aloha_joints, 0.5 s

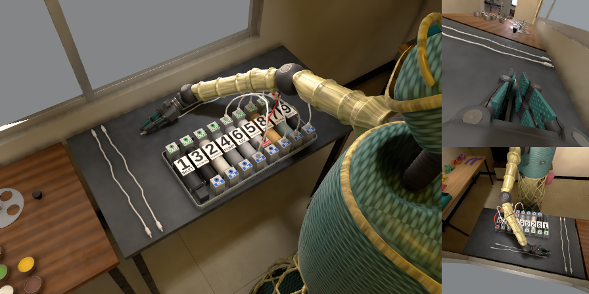R joints 65 27 80 45 -3 -46 68, 974 -115 31, 31 87 -38, 94 -33 0, 12. Torso joints 824. Base. Camera 138 497 1295, 34 -47 -82, -80 -61 2
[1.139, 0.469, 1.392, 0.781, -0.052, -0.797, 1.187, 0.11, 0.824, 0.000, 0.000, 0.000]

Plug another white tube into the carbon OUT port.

[1.340, 0.478, 1.177, 0.895, -0.184, -0.835, 1.354, 0.00, 0.824, 0.000, 0.000, -0.001]
